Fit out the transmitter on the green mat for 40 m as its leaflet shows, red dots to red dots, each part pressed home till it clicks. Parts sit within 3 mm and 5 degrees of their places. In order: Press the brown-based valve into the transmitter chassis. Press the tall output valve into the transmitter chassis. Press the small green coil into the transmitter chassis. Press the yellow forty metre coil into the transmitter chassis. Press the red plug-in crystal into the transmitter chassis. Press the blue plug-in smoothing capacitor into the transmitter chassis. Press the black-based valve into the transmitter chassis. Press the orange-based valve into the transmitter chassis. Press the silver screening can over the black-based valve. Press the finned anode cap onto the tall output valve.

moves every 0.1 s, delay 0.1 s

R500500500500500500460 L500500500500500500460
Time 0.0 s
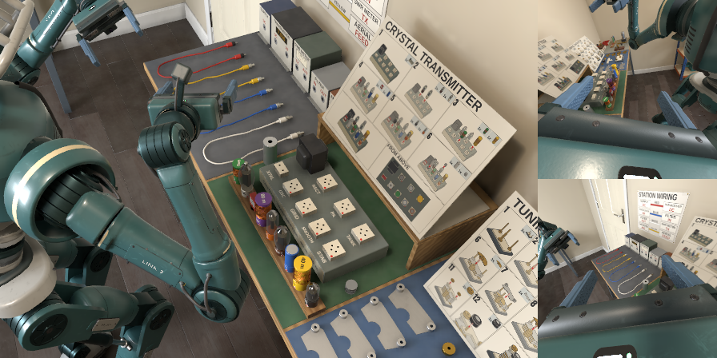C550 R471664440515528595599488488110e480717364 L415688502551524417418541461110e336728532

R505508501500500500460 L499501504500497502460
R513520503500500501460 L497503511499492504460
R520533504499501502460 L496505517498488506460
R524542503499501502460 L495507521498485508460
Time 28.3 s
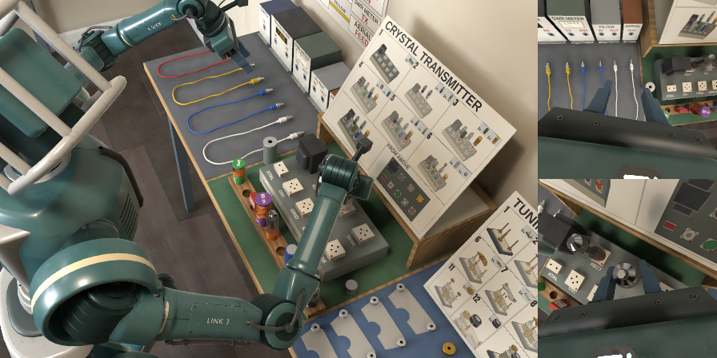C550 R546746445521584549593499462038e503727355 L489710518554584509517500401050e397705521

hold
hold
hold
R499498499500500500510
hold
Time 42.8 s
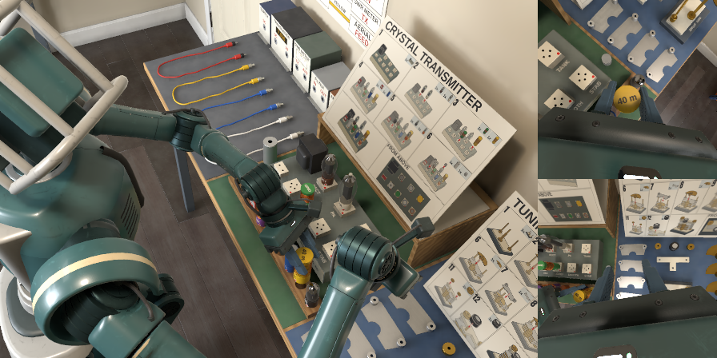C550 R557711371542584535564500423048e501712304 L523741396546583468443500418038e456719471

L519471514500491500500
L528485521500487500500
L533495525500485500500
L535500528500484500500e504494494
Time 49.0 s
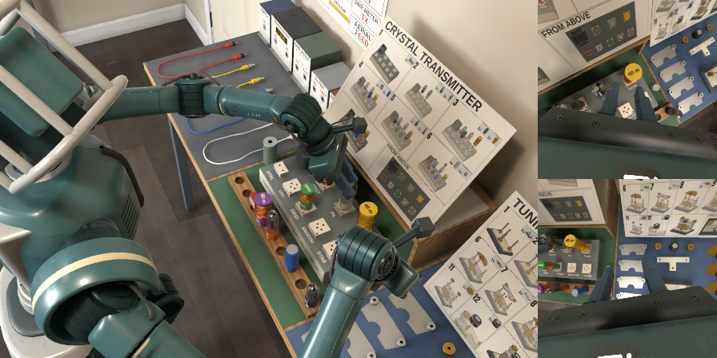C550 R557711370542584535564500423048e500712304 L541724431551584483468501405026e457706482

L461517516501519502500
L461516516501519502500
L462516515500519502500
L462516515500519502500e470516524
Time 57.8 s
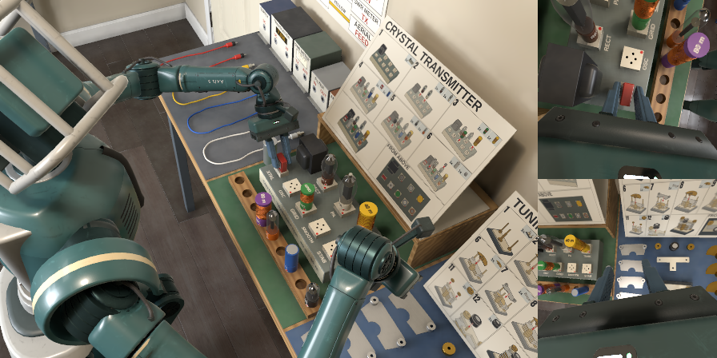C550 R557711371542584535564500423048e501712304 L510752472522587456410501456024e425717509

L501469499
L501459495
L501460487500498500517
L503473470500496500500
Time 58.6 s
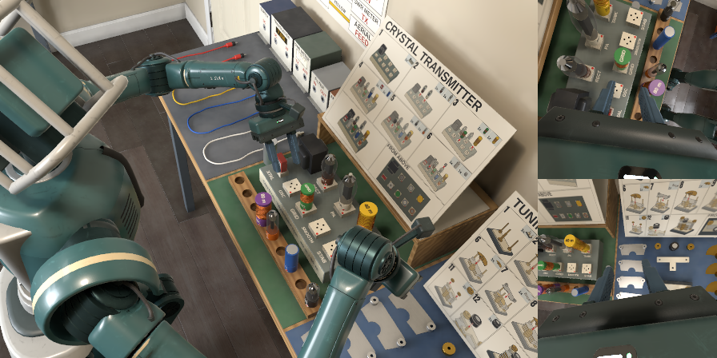C550 R557711370542584535564500423048e501712304 L512734448526587458414501448041e435712504

L505504444498494499500
L505504444498494499500
L505504445499493499500
L505506445499493500500
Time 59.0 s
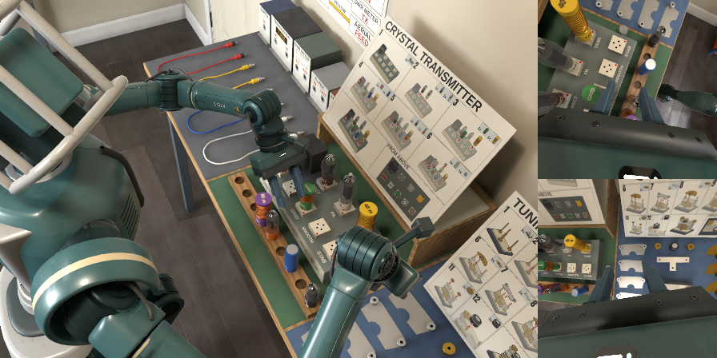C550 R557711371542584535564500423048e501712304 L514736425531586459420501441041e444716494

L504509449499494500500
L503519462499496499500
L502529476499498499500
L501535489
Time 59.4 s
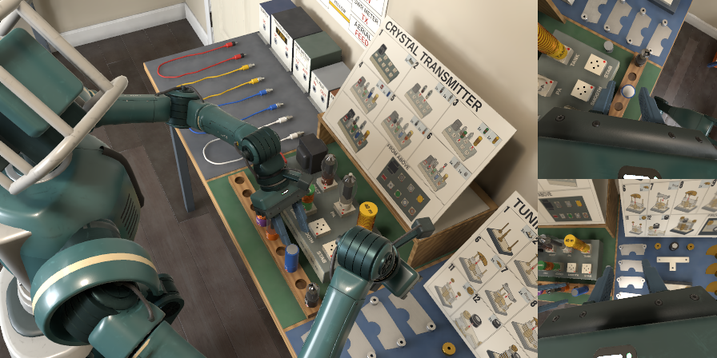C550 R557711370542584535564500423048e501712304 L516744408534585460423500436041e450720484

L500535497
L499533501
L499528501
L500517500
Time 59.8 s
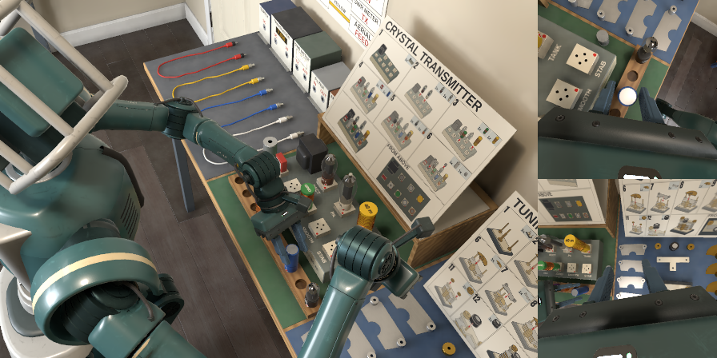C550 R557711371542584535564500423048e501712304 L516757407534585460424500436041e446726483

hold
hold
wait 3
L500499500
hold
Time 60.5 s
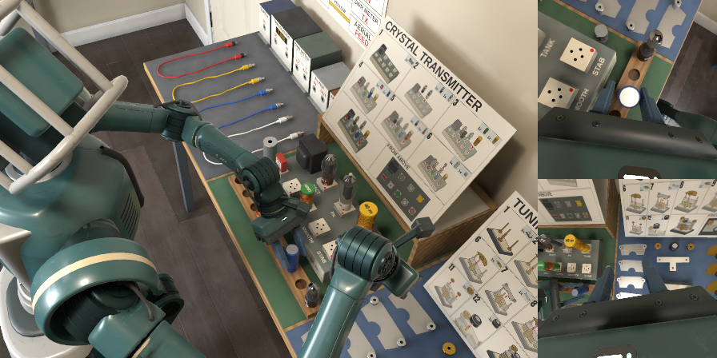C550 R557711370542584535564500423048e501712304 L516759407534585460424500436041e446726482

hold
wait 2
L500500500500500500460
hold
hold
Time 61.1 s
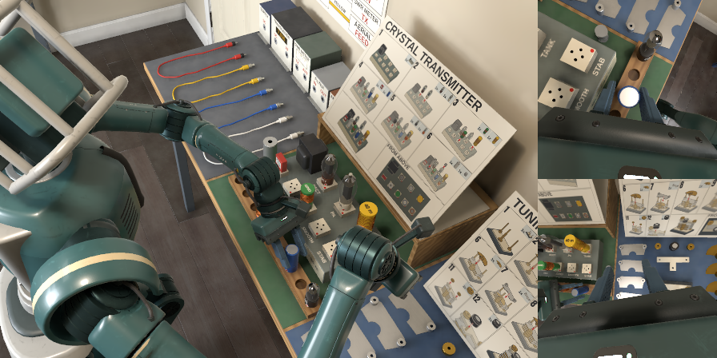C550 R557711370542584535564500423048e501712304 L516759407534585460424500436031e446726482

hold
hold
hold
L500486500
L500471500
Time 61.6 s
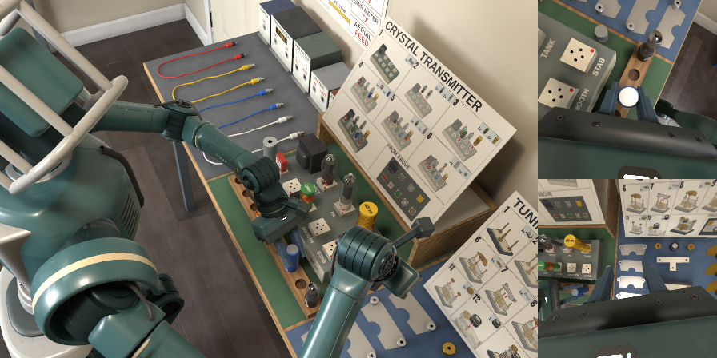C550 R557711371542584535564500423048e501712304 L516757407534585460424500436029e447726483

L501459499
L502456501500499500500
L508461509500494500500
L515471518500489500500
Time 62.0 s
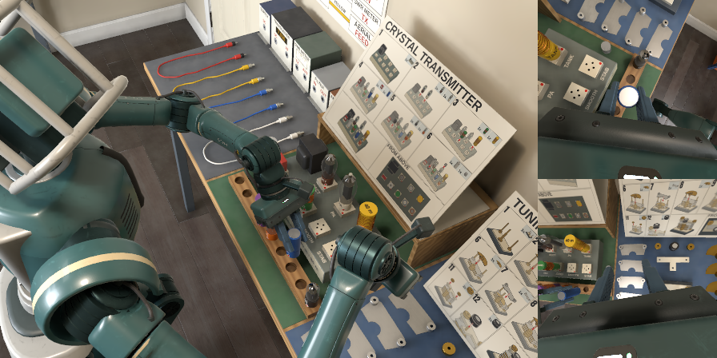C550 R557711370542584535564500423048e501712304 L517740408536585461426500433029e451717483

L522485526500485500500
L526495530500482500500
L527500531500481500500e500499501
L526502530501482500500
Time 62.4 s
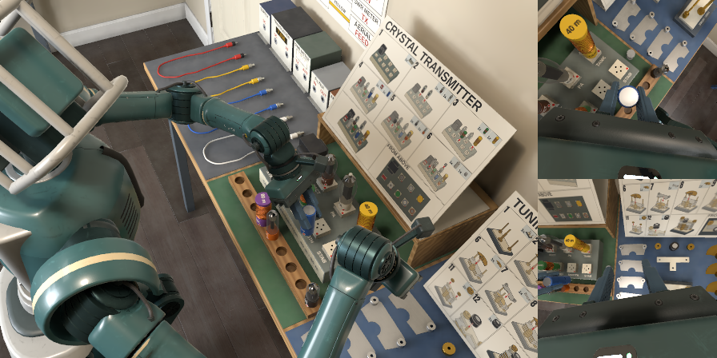C550 R557711371542584535564500423048e501712304 L527736420544585470444500417029e452715485

L519509523501486500500
L512515515500491500500
L505512507
L501504502
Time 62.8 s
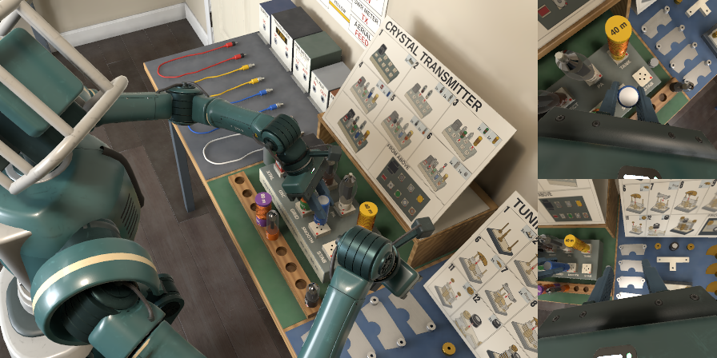C550 R557711371542584535564500423048e501712304 L533740427547585477457499410029e451716485

hold
hold
L500500500500499500500
hold
L500501499
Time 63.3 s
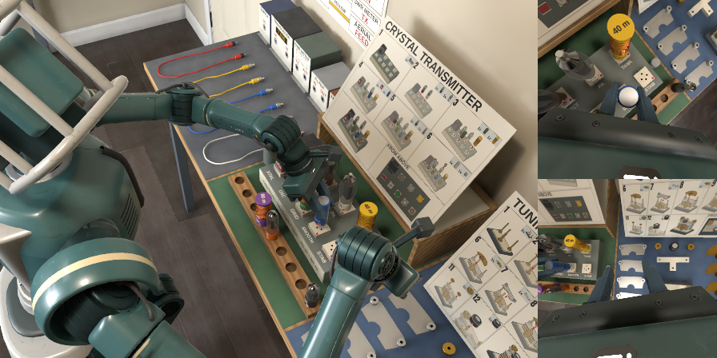C550 R557711371542584535564500423048e501712304 L533740427547585477458500409029e451716485

L500503499
L500505500500500499500
L499505500
L499505500
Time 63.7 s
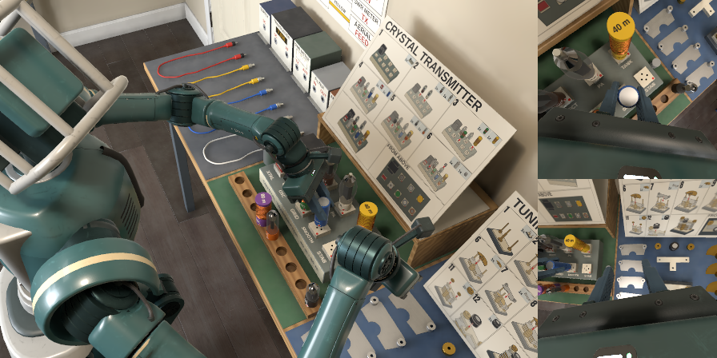C550 R557711370542584535564500423048e501712304 L533742427548585477458500409029e451717485

L500505500
L500507500
L500509500
L500509500
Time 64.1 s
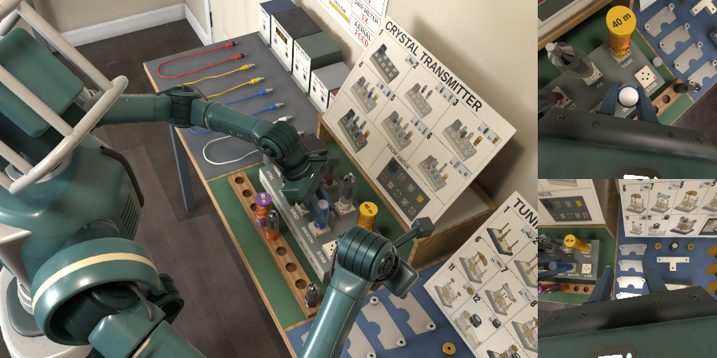C550 R557711371542584535564500423048e501712304 L533744427548585477458500409029e450718485

L500508500
L500508500
hold
hold
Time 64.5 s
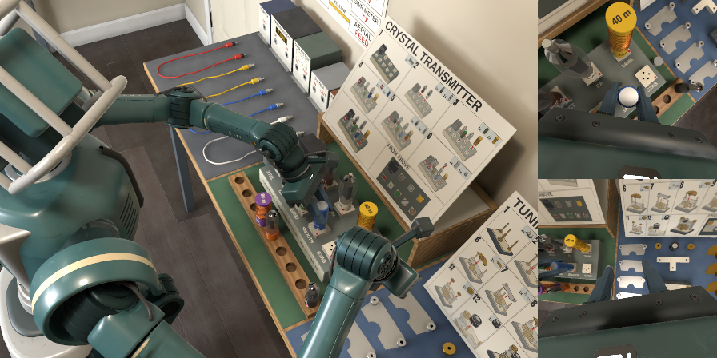C550 R557711370542584535564500423048e501712304 L533745427549584477458500409029e450718485

L500511500
L500515500
L500520500
L500523500
L500523500
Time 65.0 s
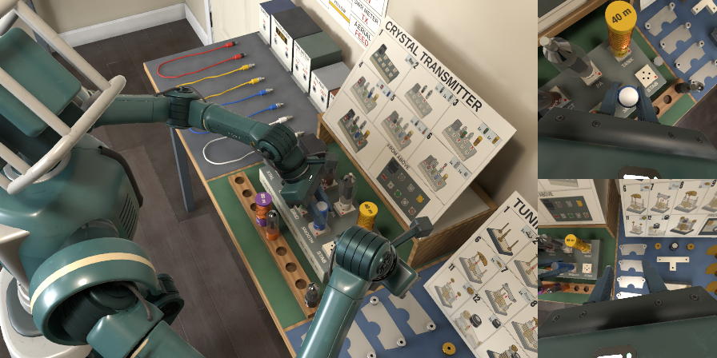C550 R556711370542584535564500423048e501712304 L533746427550584477458501409029e449719485

hold
hold
L500513500
L500507500
L500502500
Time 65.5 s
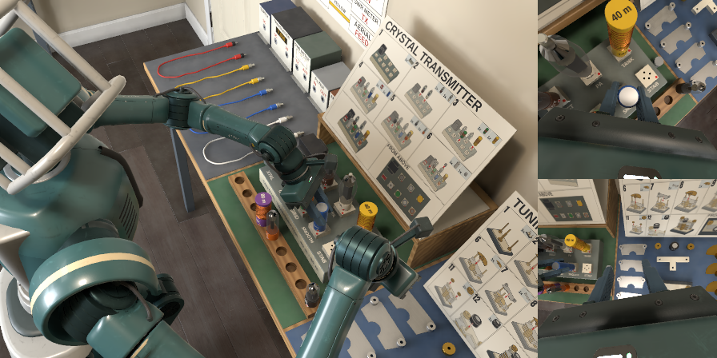C550 R557711370542584535564500423048e501712304 L533746427550584477457500409029e449719485

L500498500
L500497500
hold
hold
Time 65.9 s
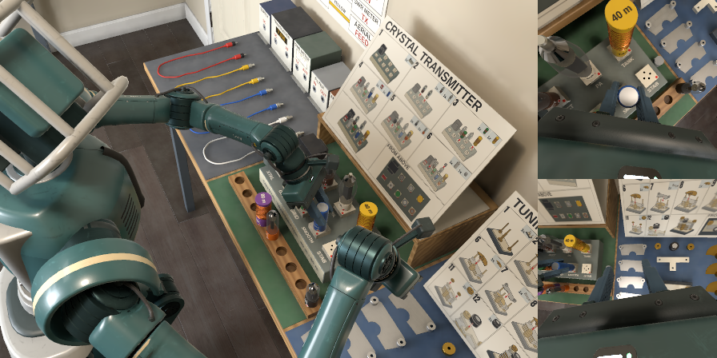C550 R557711370542584535564500423048e501712304 L533746427548585477457500409029e450719485

L499497500500500500510
L499497500500500500509
hold
hold
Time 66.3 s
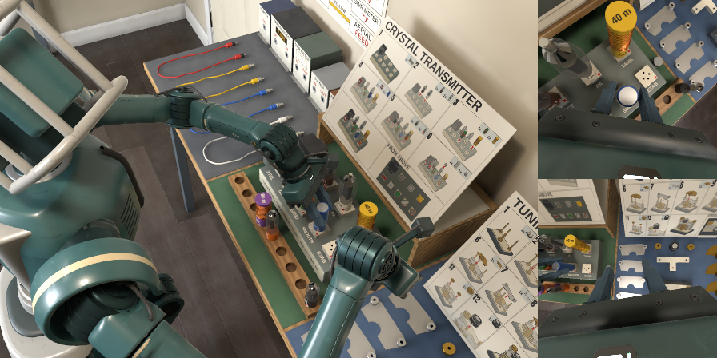C550 R557711371542584535564500423048e501712304 L533745427549584477457500409038e450718485

L500501500
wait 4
L500501500
hold
hold
hold
R504500492500502500500 L500485500
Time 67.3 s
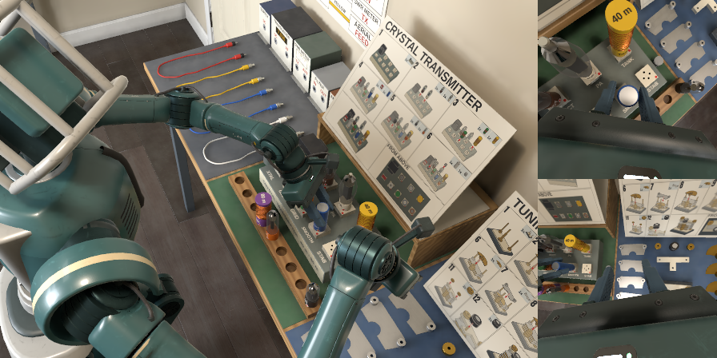C550 R557711370542584535564500423048e501712304 L533745427548585477457500409038e450718485

R507500485500503500500 L500470499
R508500483500504500500 L500461492500501500500
R506500486 L498465484500502500500
R504500491500502500500 L496484470500503500500
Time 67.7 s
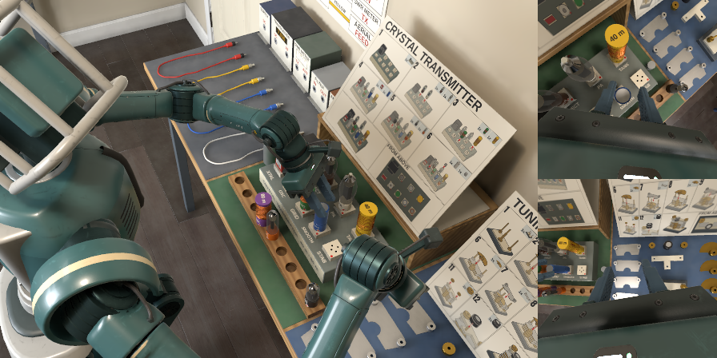C550 R560711364543584533561500421048e499711301 L532732424548584476456500410038e454712484

L494507456500505500500
L493521449500506500500
L493523449500506500500
L493523450500506500500
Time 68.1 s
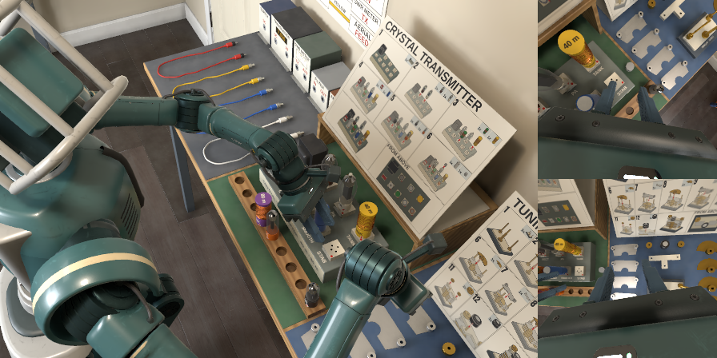C550 R560711363544584533560500420048e499711300 L530737404546585473449500414038e458714473

L493524451500506500500
L494527460500505500500e502514472
L495530471500503500500
L497533485
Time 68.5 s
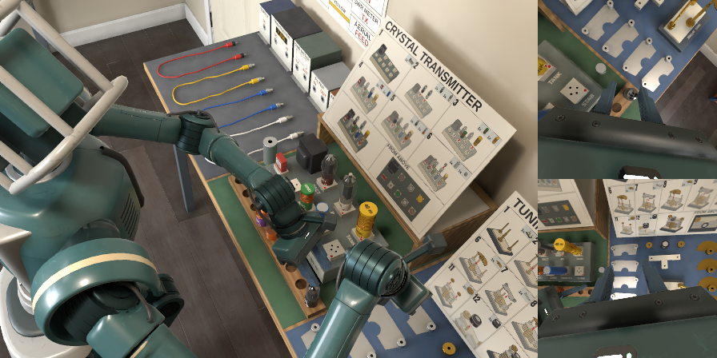C550 R560711363544584533560500420048e499711300 L527749387543585470444500417038e459719461

L499533495
L500532501
L500527501
L500517500
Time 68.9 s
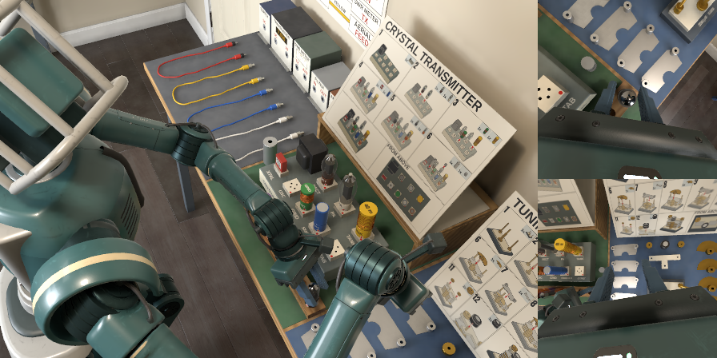C550 R560711364544584533560500420048e499711300 L527762386543585470443500418038e457724460

hold
hold
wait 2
L500500500500501500492
hold
